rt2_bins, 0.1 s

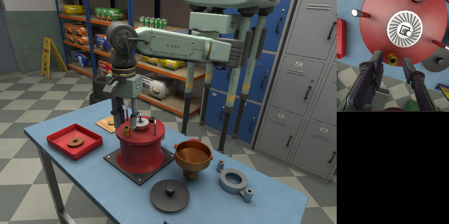R 817 96 178, 0 0 -100, -32 95 0, 35. Camera 1177 531 512, -70 -54 -47, -63 78 5

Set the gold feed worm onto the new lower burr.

0 128 128 123 128 128 128 255
